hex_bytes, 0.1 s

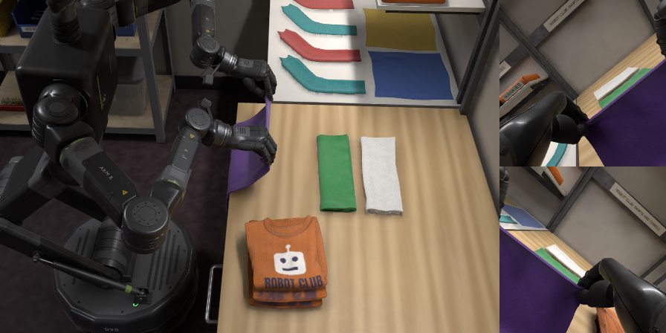R 43 1076 1034, 46 89 2, 89 -46 6, 0, tips 16 43 125, 22 53 126, 3 48 126, -13 47 122, -28 48 110. L 52 1073 1266, 46 88 -7, -87 47 14, 0, tips 16 -42 124, 22 -51 126, 3 -46 125, -13 -47 122, -28 -49 109. Base. Camera 2009, 0 74 68, 100 0 0

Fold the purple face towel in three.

7F58278947AB7FA7FEFFF8008008008008008008008008008008008008008008007F77D889384B8067FCFED800800800800800800800800800800800800800800800800800800
